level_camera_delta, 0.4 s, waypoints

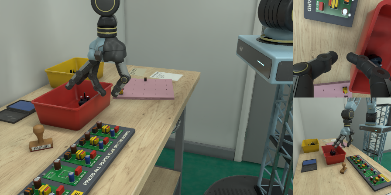R -125 320 826, -3 100 0, -98 -3 20, 17, tips 0 -21 176, 30 125 157, 0 19 178, -30 121 160. Camera 431, 0 39 92, 100 0 0

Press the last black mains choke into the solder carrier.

R549499655500492499499t500501499i500500500m500499499r500502498
